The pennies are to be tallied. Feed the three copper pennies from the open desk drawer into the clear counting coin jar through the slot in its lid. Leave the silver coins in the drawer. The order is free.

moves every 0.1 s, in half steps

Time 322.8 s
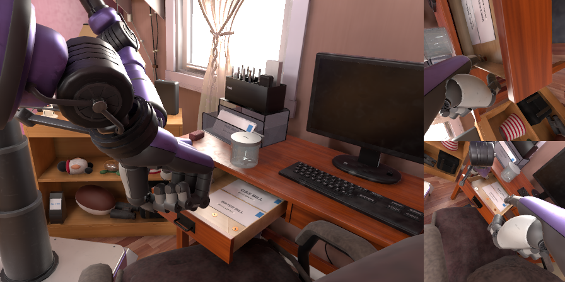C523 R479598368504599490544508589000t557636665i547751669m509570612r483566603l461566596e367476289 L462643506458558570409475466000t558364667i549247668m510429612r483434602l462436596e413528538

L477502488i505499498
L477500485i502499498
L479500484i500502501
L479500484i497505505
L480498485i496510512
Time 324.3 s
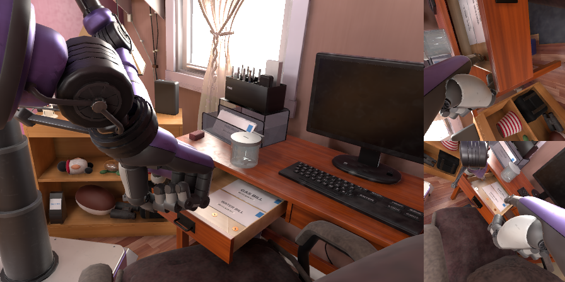C523 R479598368504599490544508589000t557636665i547751669m509570612r483566603l461566596e367476289 L455644500458558570409475466000t558364667i549245665m510429612r483434602l462436596e409529533

L487496503499504508500i502500498e508488488
L483496501496508508500i500505506e510492497
L480496498496508508500i497509511
L480496491i497505507
L477498485501500507500i497505507
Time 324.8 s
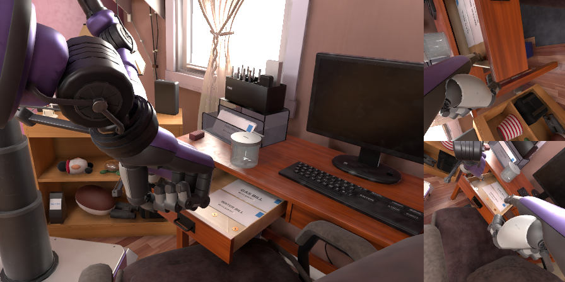C523 R479598369503599490544508589000t557636665i547751669m509570612r483566603l461566596e367476289 L452643499462559571408473472000t558364667i547246666m510429612r483434602l462436596e410531539

L475500482i498504506
L476500484i500506508
L477498488i502510511
L482500494i504508509
Li505507507
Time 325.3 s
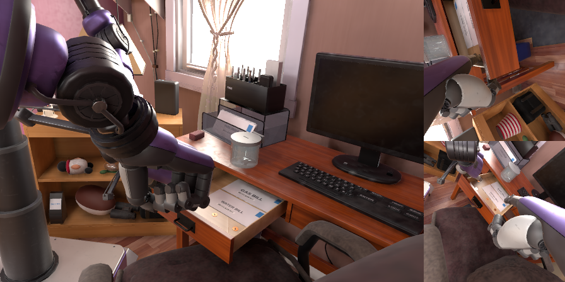C523 R479598368504599490544508589000t557636665i547751669m509570612r483566603l461566596e367476289 L448643495462559572408473473000t558364667i546248668m510429612r483434602l462436596e408531535

Li505507507
L493500504
Li503509510
Li501509510
Li500509510
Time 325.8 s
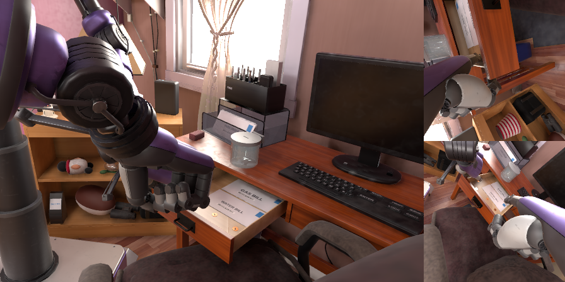C523 R479598368504599490544508589000t557636665i547751669m509570612r483566603l461566596e367476289 L448643495462559571407474473000t558364667i548248668m510429612r483434602l462436596e407531535

Li499509510
L493498504i498508510
L497494503i498508509
L501488502i498508508
L504476502501498504500i498503503
L503458503500500503500i496502501
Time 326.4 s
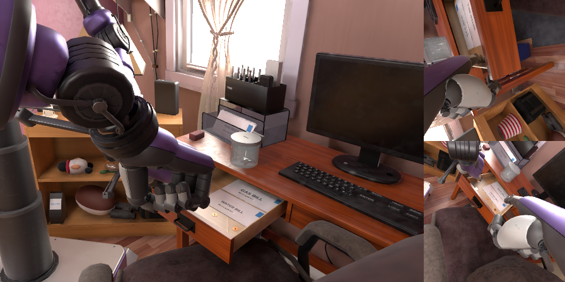C523 R479598368504599490544508589000t557636665i547751669m509570612r483566603l461566596e367476289 L449641494462558572408472474000t558364667i548252672m510429612r483434602l462436596e409530535

L504446505497504503500i496498498
L505440506496506501500i498496495
L505440506494508499500i501496495e548476539
L508440504490512500500i502499499e576450541
L517438502486516501500i502500501e575446550
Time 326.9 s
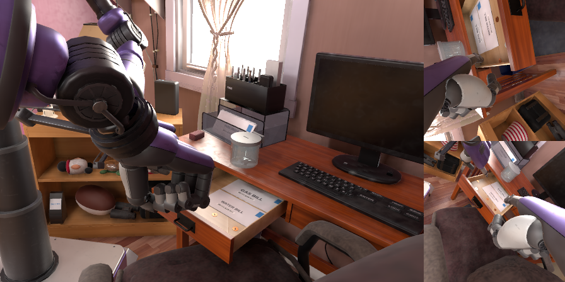C523 R479598368503599490544508589000t557636665i547751669m509570612r483566603l461566596e367476289 L451625495472566570405473487000t558364667i545248668m510429612r483434602l462436596e420527554

L526448494480516501500e555460553
L534472485476514502500i501501501e536474550
L542494478474514503500
L551512471471514503500
L556524467468516503500
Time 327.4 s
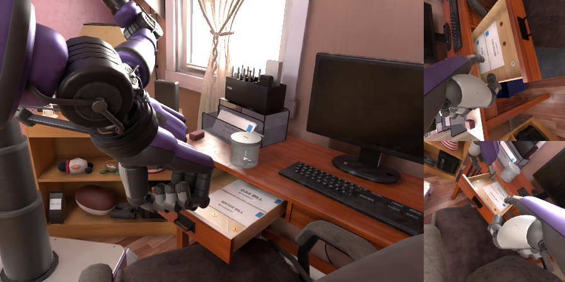C523 R479598368504599490544508589000t557636665i547751669m509570612r483566603l461566596e367476289 L462621489484582555404473511000t558364667i547249670m510429612r483434602l462436596e429521571

L557528466466516500500e498500548
L557528466465516498500e492504550
L560532463462516498500e494502549
L565538462460516499500e499498543
L571544460462518501500
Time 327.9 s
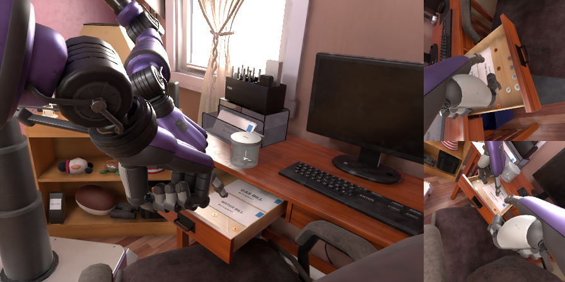C523 R479598368504599490544508589000t557636665i547751669m509570612r483566603l461566596e367476289 L479632477487594533409476534000t558364667i547249670m510429612r483434602l462436596e429520581

L571546460462516501500
L563548463464514501500
L552546472469510497500
L537542482476506494500
L524534491484502493500e491510486
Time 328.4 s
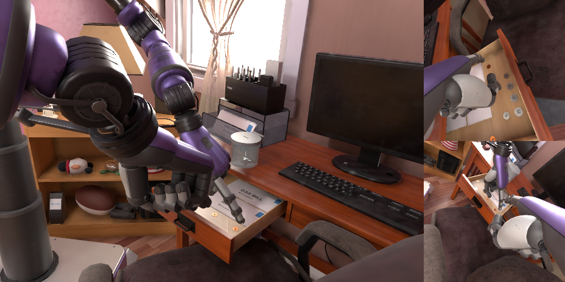C523 R479598368504599490544508589000t557636665i547751669m509570612r483566603l461566596e367476289 L494646467484598514417479551000t558364667i547249670m510429612r483434602l462436596e430520580

L510524497e493508485
L504512499492498494500
L499504498
hold
hold
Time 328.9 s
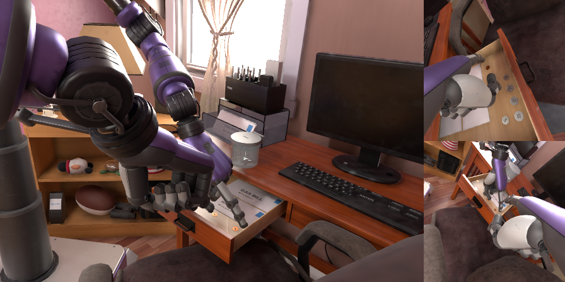C523 R479598369504599490544508589000t557636665i547751669m509570612r483566603l461566596e367476289 L496650466486599509416484552000t558364667i547249670m510429612r483434602l462436596e428521580

hold
L496506501
L495512504
L493518504
L493518504
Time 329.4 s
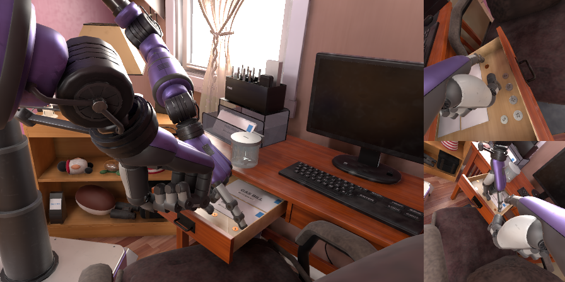C523 R479598368504599490544508589000t557636665i547751669m509570612r483566603l461566596e367476289 L496652466486599509416484552000t558364667i547249670m510429612r483434602l462436596e427522579

L493516504
L494512502
L493508504
L487506506
L479504512
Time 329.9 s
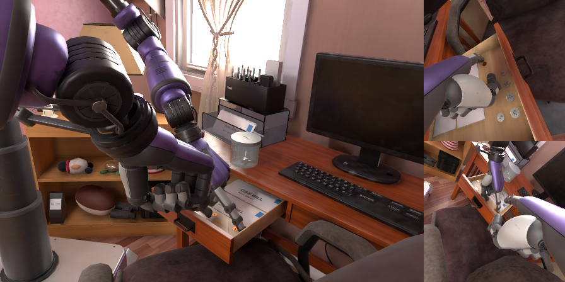C523 R479598368504599490544508589000t557636665i547751669m509570612r483566603l461566596e367476289 L494656467487599508416485552000t558364667i547248668m510429612r483434602l462436596e425524580

L472502516i501502503
L470504520i501503504
L467502520i500504505
L467502520
L467504520i499503502e503496500
